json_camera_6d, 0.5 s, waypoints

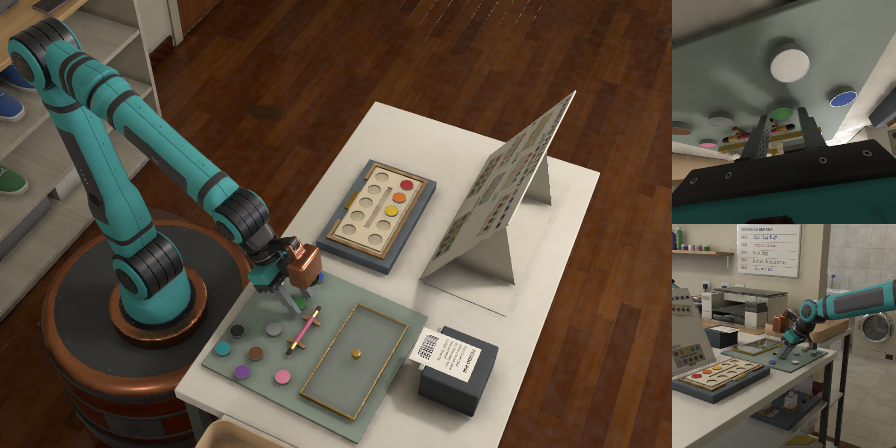R -72 154 1587, 48 76 44, 50 -65 57, 38. Camera 1328, 0 -65 -76
{"arm": {"position": [-0.072, 0.154, 1.587], "rotation": [-0.719, 0.049, 0.693, 0.504, -0.650, 0.569], "gripper": 0.038}}

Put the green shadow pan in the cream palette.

{"arm": {"position": [-0.072, 0.150, 1.582], "rotation": [-0.719, 0.049, 0.693, 0.504, -0.650, 0.569], "gripper": 0.021}}
